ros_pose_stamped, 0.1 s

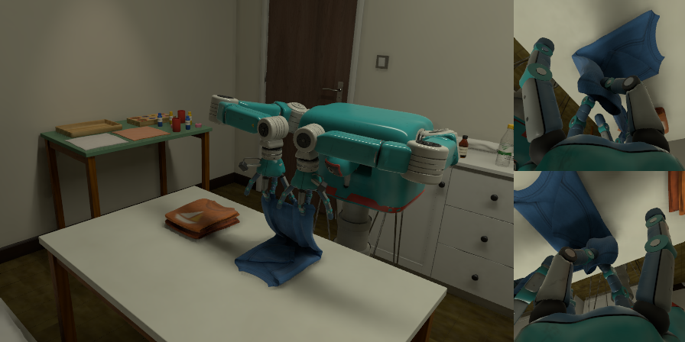R 425 -78 170, 1 0 -100, -96 -30 -1, 1, tips 0 -11 121, 76 0 122, 0 4 119, -81 0 120. L 430 55 170, 0 0 -100, 95 30 0, 2, tips 0 11 121, 75 0 122, 0 -5 119, -76 0 122. Base. Camera 1322 646 655, -71 -62 -33, -66 75 3
right_pose: {position: {x: 0.4249, y: -0.0784, z: 0.1700}, orientation: {x: -0.805, y: 0.594, z: -0.002, w: 0.002}}
right_gripper: {position: 0.0014}
right_thumb: {thumb_x: 0.0000, thumb_y: -0.0106, thumb_z: 0.1211}
right_index: {index_x: 0.0760, index_y: 0.0000, index_z: 0.1219}
right_middle: {middle_x: 0.0000, middle_y: 0.0043, middle_z: 0.1195}
right_ring: {ring_x: -0.0809, ring_y: 0.0000, ring_z: 0.1201}
left_pose: {position: {x: 0.4298, y: 0.0546, z: 0.1695}, orientation: {x: -0.590, y: -0.807, z: 0.000, w: 0.003}}
left_gripper: {position: 0.0025}
left_thumb: {thumb_x: 0.0000, thumb_y: 0.0108, thumb_z: 0.1209}
left_index: {index_x: 0.0749, index_y: 0.0000, index_z: 0.1218}
left_middle: {middle_x: 0.0000, middle_y: -0.0051, middle_z: 0.1189}
left_ring: {ring_x: -0.0756, ring_y: 0.0000, ring_z: 0.1217}
base: {forward: 0.0000, left: 0.0000, turn_left: 0.000}

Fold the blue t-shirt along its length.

right_pose: {position: {x: 0.4388, y: -0.0763, z: 0.1633}, orientation: {x: -0.805, y: 0.594, z: 0.003, w: -0.008}}
right_gripper: {position: 0.0000}
right_thumb: {thumb_x: 0.0000, thumb_y: 0.0012, thumb_z: 0.1142}
right_index: {index_x: 0.0761, index_y: 0.0000, index_z: 0.1217}
right_middle: {middle_x: 0.0000, middle_y: -0.0108, middle_z: 0.1092}
right_ring: {ring_x: -0.0841, ring_y: 0.0000, ring_z: 0.1175}
left_pose: {position: {x: 0.4430, y: 0.0565, z: 0.1628}, orientation: {x: -0.590, y: -0.807, z: 0.010, w: 0.007}}
left_gripper: {position: 0.0000}
left_thumb: {thumb_x: 0.0000, thumb_y: 0.0001, thumb_z: 0.1147}
left_index: {index_x: 0.0750, index_y: 0.0000, index_z: 0.1217}
left_middle: {middle_x: 0.0000, middle_y: 0.0074, middle_z: 0.1107}
left_ring: {ring_x: -0.0751, ring_y: 0.0000, ring_z: 0.1214}
